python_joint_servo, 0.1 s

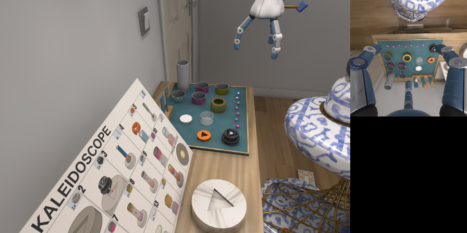R joints -19 -9 -2 114 -1 75 -63, 353 90 1097, 0 -1 -100, 16 99 -1, 125, tips 0 -70 147, 61 35 147, -61 35 147. Torso joints 498. Base. Camera 158 806 1364, 49 -63 -61, -81 -58 -5
arm.servo_j([-0.337, -0.151, -0.033, 1.985, -0.009, 1.311, -1.104])
arm.gripper.move(0.125)
arm.move_thumb(0.000, -0.070, 0.147)
arm.move_index(0.061, 0.035, 0.147)
arm.move_middle(-0.061, 0.035, 0.147)
torso.move(0.498)
base.move(0.000, 0.000, 0.000)

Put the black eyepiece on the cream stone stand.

arm.servo_j([-0.363, -0.103, 0.037, 2.030, 0.005, 1.212, -0.857])
arm.gripper.move(0.109)
arm.move_thumb(0.000, -0.064, 0.147)
arm.move_index(0.052, 0.030, 0.147)
arm.move_middle(-0.052, 0.030, 0.147)
